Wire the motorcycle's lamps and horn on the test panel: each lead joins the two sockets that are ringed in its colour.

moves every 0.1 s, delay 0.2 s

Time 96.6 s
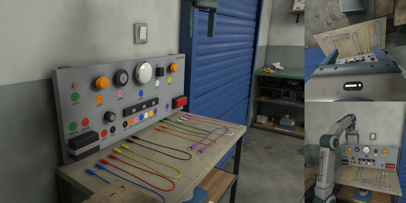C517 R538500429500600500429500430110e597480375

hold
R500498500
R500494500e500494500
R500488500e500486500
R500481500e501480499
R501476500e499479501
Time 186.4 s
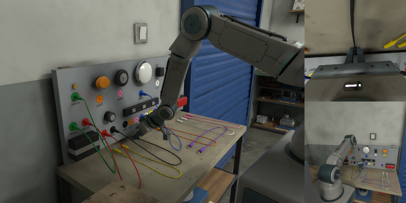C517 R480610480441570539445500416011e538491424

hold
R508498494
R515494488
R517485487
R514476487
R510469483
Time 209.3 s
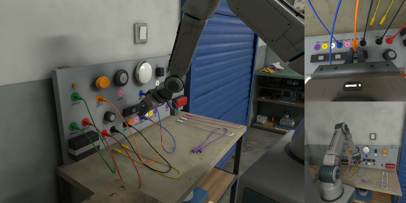C517 R488579470443570543439499420011e546464405

R492526506
R492524507
R492518507
R491509508
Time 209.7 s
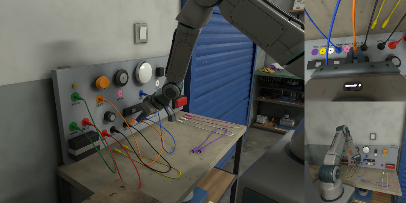C517 R485588472443571543440499420011e540471408

R491503507
R493501506
R493500505
R493499505
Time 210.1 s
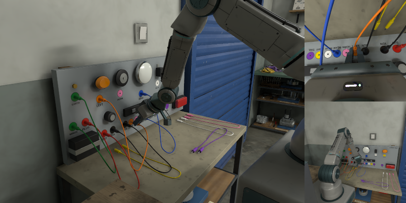C517 R482591474443571543439499420011e539475410

R495500504
hold
R498500501
hold
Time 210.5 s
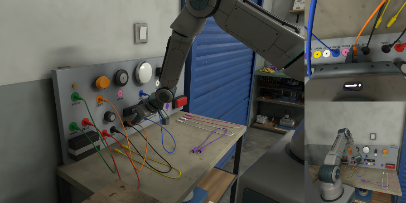C517 R480591476444571543439500420011e539475411

hold
R495500504
R492500506
R490500507
R489500508
hold
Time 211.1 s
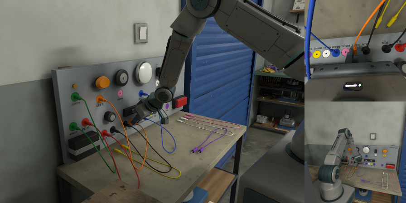C517 R479591476444571542439500420011e539476412

R492500506
hold
hold
R497500502502500502500
R501500499
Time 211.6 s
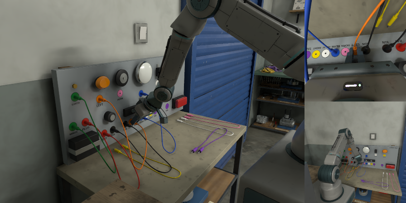C517 R479591477445572542439500420011e539476413

R502500498
hold
hold
R501500498500500500512
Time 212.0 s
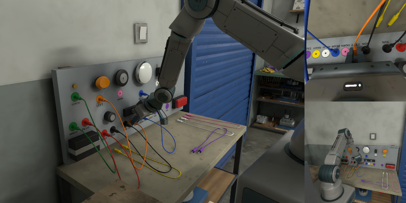C517 R479591476443570543439500421011e538476411

hold
hold
hold
R502499499
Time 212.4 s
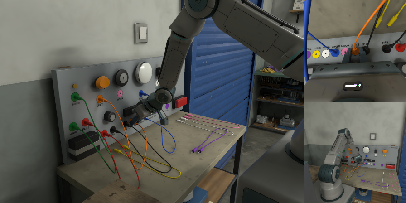C517 R480591476443570543439500421023e538476411

R508492494
R515485488
R524479481
R530476477
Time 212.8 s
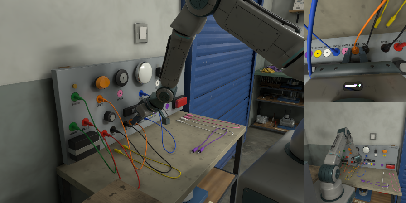C517 R483588474443570543439500420023e540472409

R536475475500499500500
R540477478500498500500
R545481490499498500500
R548484505499498500500
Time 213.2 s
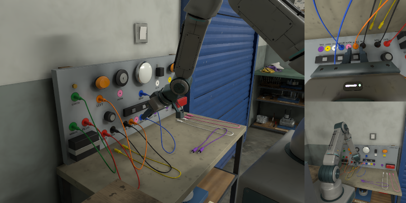C517 R497578464443570543440500420023e549459403

R547487518500498500500e532487514
R545491526500498499500e528493517
R540497532e524500523
R537502538499498500500e521506528
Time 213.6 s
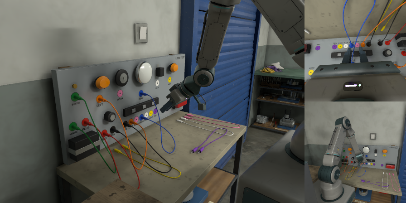C517 R516572470442570541443500418023e563453408

R531508542
R526512544500498500500
R522514546
R521515546500498500500
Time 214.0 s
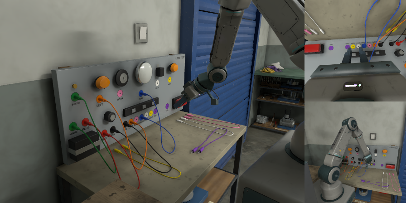C517 R530575487441570539445500417023e569458420

R520516546
R520516546500498500500
R520516546
R521515546501499500500e507531528
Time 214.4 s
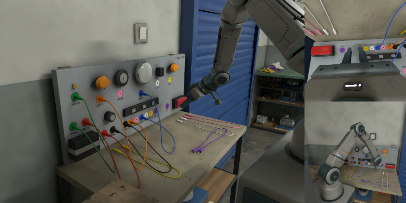C517 R538582507440571537447500415023e574468434

R520515546501499500500e507534527
R520516546500498500500e509536526
R520516546
R519515543500499500500
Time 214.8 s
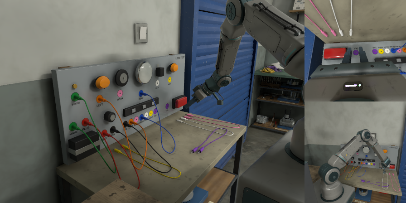C517 R546588526439571536449500414023e577482446

R516512536501499500500
R512509528501499500500
R507504515
R502501505
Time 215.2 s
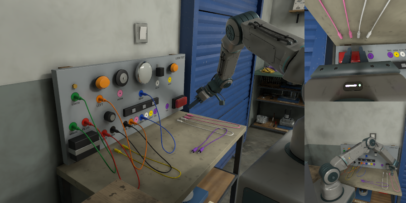C517 R553593542438571535451500413023e581497454

hold
R500500500
R499502500
R495511502
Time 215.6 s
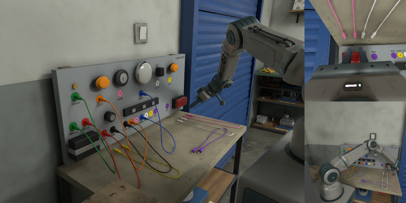C517 R553594543438571535451500413023e582498454

R491522504500501500500
R489530504
R490530503501501500500
R494525502
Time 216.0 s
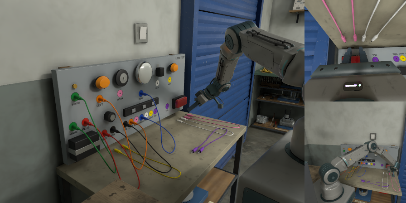C517 R550602544439571535450500413023e581504456

R498519501
R501510500
hold
hold
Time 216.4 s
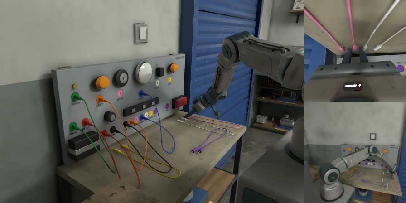C517 R549610545439570536450501414023e580511458

hold
R500500500500500500477
hold
hold
hold
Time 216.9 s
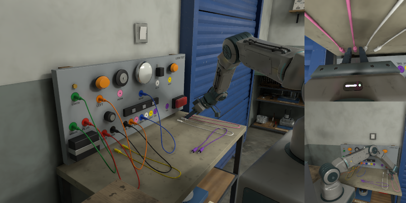C517 R549610545439570536450501414011e580511458

hold
hold
R500487500
R500474498
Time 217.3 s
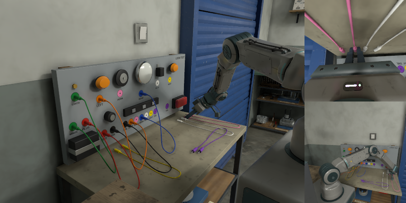C517 R549610545439570536450501414011e581511458

R499462492500501500500
R499458483
R498457474
R498459467500501500500
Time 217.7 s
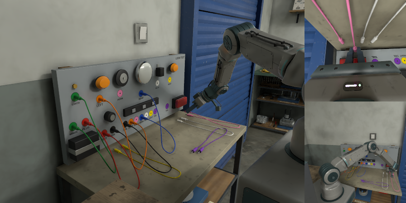C517 R549596541439570537449501414011e579498453

R496461462
R494463460499501500500
R489468458499501500500
R483474457499501500500
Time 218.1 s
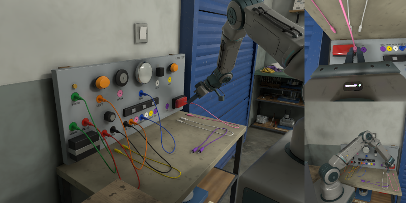C517 R547580526440570538447501415011e578477442

R477481455500501500500
R473486455500502500500
R471489455
R470490456
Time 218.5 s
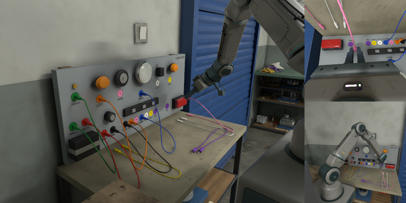C517 R539571508441570540445501417011e575462429

R470490456500501500500
R470490456500502500500
R470491456e488484468
R470491457500501500500e487486468
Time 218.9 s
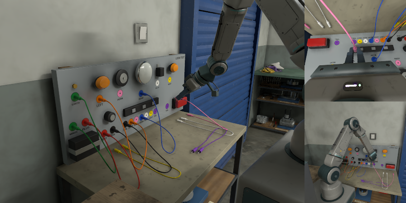C517 R527567489441570541443501418011e572454416

R469492457500501500500e488487468
R468494460500501500500e488491470
R465505476500502500500
R462518495
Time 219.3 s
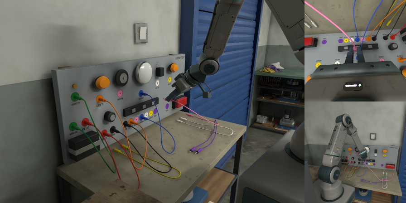C517 R514563471442570542442501419011e567449403

R462529512499501500500
R467531521500501500500
R475526521500502500500
R481520516
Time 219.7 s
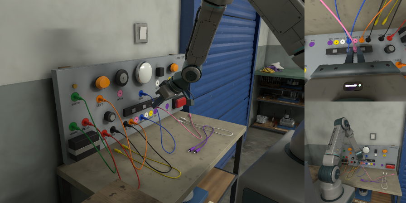C517 R499573473443570543440500420011e554458406

R489511509
hold
hold
hold
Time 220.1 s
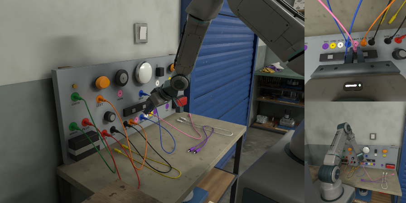C517 R494579477444570543439500421011e549464409

hold
R497509502
R494519504
R492526505
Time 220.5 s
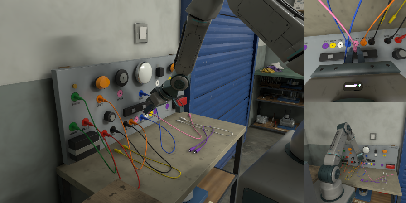C517 R493580477444570543439500421011e548465410

R492525505
R492518506
R491510507
R491504507
